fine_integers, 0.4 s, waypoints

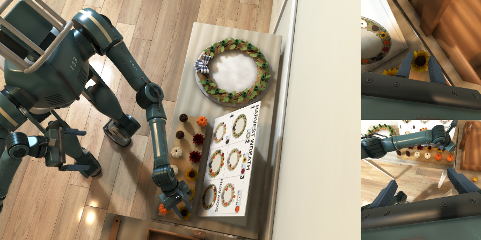R 357 -121 1126, 47 60 -65, 80 -59 3, 110. L 706 -12 844, 59 -13 -79, -22 -97 0, 34. Base. Camera 854 -151 2336, -26 25 -93, 73 69 -2
35657,-12050,112629,-22844,-11731,-10823,11000,70567,-1220,84389,28919,-3267,9834,3394,0,0,0

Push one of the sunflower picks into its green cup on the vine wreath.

35667,-12049,112675,-22841,-11729,-10817,11000,70580,-1210,83973,28890,-3246,9852,3394,-3,-4,0
